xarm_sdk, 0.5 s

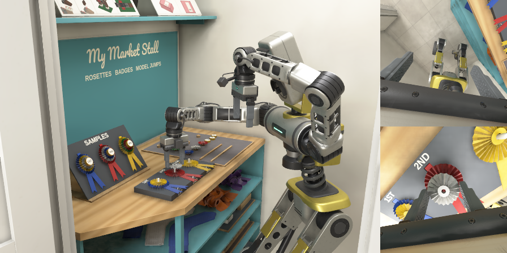R 486 -175 932, 0 0 -100, -95 -31 0, 58. L 313 135 1192, 0 0 -100, 0 -100 0, 110. Base. Camera 789 1346 1533, -23 -93 -27, -97 24 0
right.set_servo_cartesian([486.4, -175.1, 932.0, 179.9, 0.0, -72.0])
right.set_gripper_position(452)
left.set_servo_cartesian([313.4, 135.2, 1191.6, 179.9, 0.0, 0.0])
left.set_gripper_position(850)
base.move(0.0, 0.0, 0.0)

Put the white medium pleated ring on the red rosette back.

right.set_servo_cartesian([486.3, -175.1, 907.0, 179.9, 0.0, -71.9])
right.set_gripper_position(446)
left.set_servo_cartesian([313.5, 135.2, 1191.7, 179.9, 0.0, 0.0])
base.move(-0.2, 0.0, 0.0)
